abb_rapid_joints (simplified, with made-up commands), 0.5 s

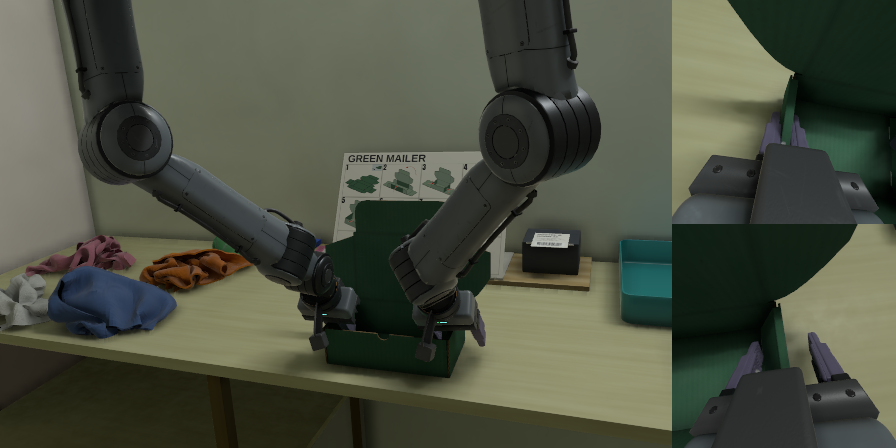R joints -6 14 -55 66 37 -26 29, 345 -146 35, 65 -8 -76, 2 -99 12, 66. L joints -15 -6 -28 62 27 -11 8, 338 68 30, 64 1 -77, 2 -100 0, 13. Torso joints 724. Base. Camera -650 -366 525, 88 39 -26, 38 -92 -8
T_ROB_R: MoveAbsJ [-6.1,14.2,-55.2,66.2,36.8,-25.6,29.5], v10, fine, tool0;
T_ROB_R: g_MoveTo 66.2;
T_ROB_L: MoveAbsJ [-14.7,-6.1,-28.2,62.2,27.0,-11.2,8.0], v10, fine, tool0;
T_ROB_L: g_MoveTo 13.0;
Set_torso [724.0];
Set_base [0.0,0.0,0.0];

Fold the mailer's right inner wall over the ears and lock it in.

T_ROB_R: MoveAbsJ [-6.1,14.0,-55.1,66.2,37.0,-25.7,29.5], v10, fine, tool0;
T_ROB_R: g_MoveTo 27.4;
T_ROB_L: MoveAbsJ [-14.7,-6.0,-28.4,61.9,27.1,-10.5,8.0], v10, fine, tool0;
T_ROB_L: g_MoveTo 4.2;
Set_base [-0.1,0.1,0.0];
